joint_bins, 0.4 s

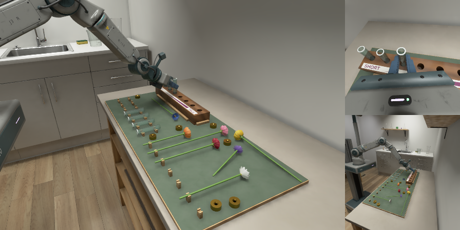R joints -28 61 -7 80 -2 -16 9, 780 311 912, 76 30 -57, 37 -93 0, 19. Torso joints 588. Base. Camera 440 -679 1273, 28 85 -44, 95 -33 -2

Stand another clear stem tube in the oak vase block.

128 134 128 125 129 125 128 29 128 128 128 128
